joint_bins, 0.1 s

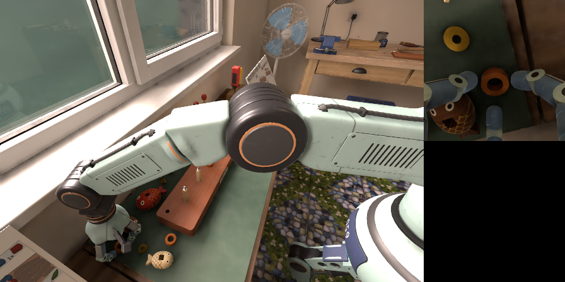R joints -20 67 45 -4 56 -20, 628 248 41, 6 2 -100, 74 67 6, 40, tips 0 -28 146, 24 14 147, -24 14 147. Torso joints 254. Base. Camera 291 363 592, 32 -71 -63, -92 -40 -1

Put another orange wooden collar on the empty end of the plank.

128 130 126 128 127 128 58 128 129 128 127 127 128 129 127 128 128 128 128 128
